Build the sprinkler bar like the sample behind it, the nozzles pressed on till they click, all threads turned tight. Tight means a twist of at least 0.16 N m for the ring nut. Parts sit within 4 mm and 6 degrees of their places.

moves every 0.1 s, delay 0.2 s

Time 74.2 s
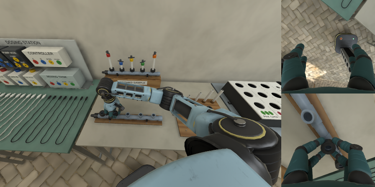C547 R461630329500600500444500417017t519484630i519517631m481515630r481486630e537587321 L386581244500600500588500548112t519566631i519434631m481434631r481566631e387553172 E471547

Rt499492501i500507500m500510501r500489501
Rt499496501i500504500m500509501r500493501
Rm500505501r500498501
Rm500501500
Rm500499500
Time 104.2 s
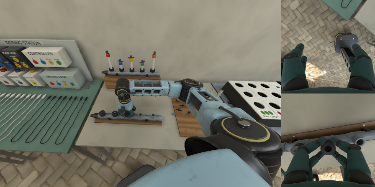C547 R481630328500600500598500480009t520488630i519513630m481514630r481485630e557579326 L385581244500600500587500548112t519566631i519434631m481434631r481566631e387553172 E471547

R500499500500582500500
R500499500500582500500
R500499500500582500500
R500499500500578500500t499508497i500484493m500484493r500517493
R500499500500557500500t500503499i500494498m500494498r500506498
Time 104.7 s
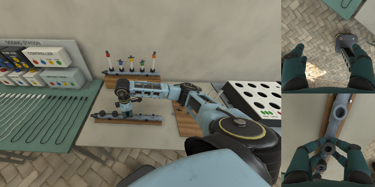C547 R481630328500600500525500403009t520488629i519513630m481514630r481486630e557583324 L385581244500600500587500548112t519566631i519434631m481434631r481566631e387553172 E471547

R500498500500533500500t500499500i500501500m500501500r500499500
Rt500497500i500503500m500503500r500497500
Rt500496500i500504500m500504500r500496500
R501499500t499491500i500508500m500508500r500493500
Rt499490501i500509500m500508500r500493500
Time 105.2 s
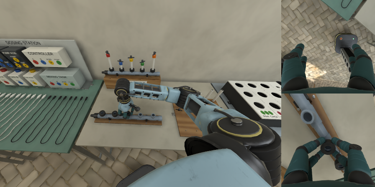C547 R481630328500600500446500416014t520485630i519516631m481516631r481483631e556587322 L385581244500600500587500548112t519566631i519434631m481434631r481566631e387553173 E471547

Rm500505500r500496500
Rt499498501i500502500
hold
Rt500501500
hold
hold
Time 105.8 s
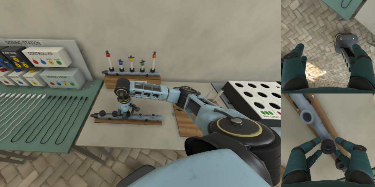C547 R481630328500600500445500417033t519476631i519525631m481524631r481476631e556587322 L385581244500600500587500548112t519566631i519434631m481434631r481566631e387553172 E471547

R501500500500475500500
R501500500500450500500
R501499500500431500500
R501499499500423500500
R501499499500420500500
R501500499500419500500
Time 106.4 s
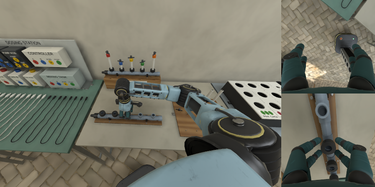C547 R481630328500600500492500400032t519476631i519524631m481524631r481476631e556585323 L385581244500600500587500548112t519566631i519434631m481434631r481566631e387553172 E471547

R501499500500418501500
R501499500500418501500
R501499500500418501500
R501499499500418500500
R502500499500418500500
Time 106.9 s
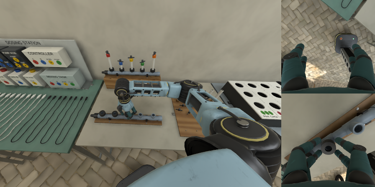C547 R481630328500600500586500449032t519476631i519524631m481524631r481476631e557580326 L385581244500600500587500548112t519566631i519434631m481434631r481566631e387553172 E471547

R502500500500418500500
R501500500500418501500
R501500500500419501500
R501499500500419501500
R501499499500418500500
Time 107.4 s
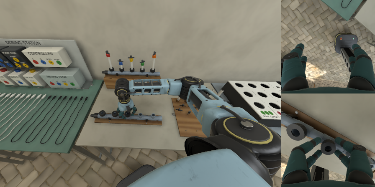C547 R481630328500600500583500555032t519476631i519524631m481524631r481476631e557575327 L385581244500600500587500548112t519566631i519434631m481434631r481566631e387553172 E471547

R501499499500418500500
R501499500500418500500
R501500500500418500500
R501499500500422500500t500506500i500494500m500495500r500506500
R501500499500443500500t500512500i500488500m500489500r500512500
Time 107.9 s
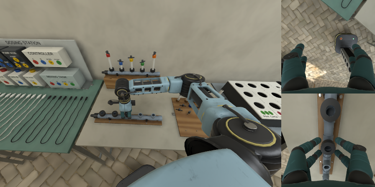C547 R481630328500600500487500599032t519476631i519524631m481524631r481476631e557572328 L385581244500600500587500548112t519566631i519434631m481434631r481566631e387553172 E471547

Ri500489500m500489500
R502500499500486500500t500502499i500496499m500496499r500504499
Rt500505497i500491496m500491496r500512495
R501500500t500511494i500483491m500482491r500520490
R501499500500504500500t500513494i500480490m500480490r500522489
